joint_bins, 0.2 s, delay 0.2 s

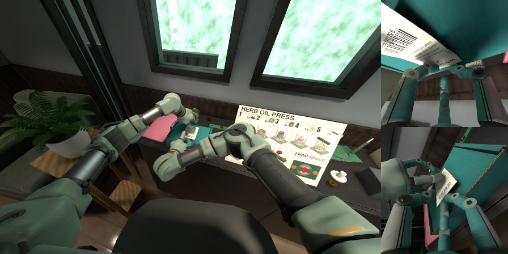R joints 78 -11 -118 92 68 -135 -5, 552 80 97, 92 -18 -34, -34 6 -94, 13, tips 0 -27 146, 7 4 146, -7 4 146. L joints 66 20 -63 73 86 -80 -39, 671 53 95, 37 -38 -85, 34 90 -26, 26, tips 0 21 146, 18 -11 147, -18 -11 147. Torso joints 388. Base. Head 6 43. Camera 107 10 608, 72 8 -68, 10 -99 0

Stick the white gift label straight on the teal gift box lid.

128 128 128 128 128 128 128 20 128 128 128 128 128 128 128 128 128 128 128 128 128 128 128 128 57 128 128 128 128 128 128 128 128 128 128 128 128 128 128 128
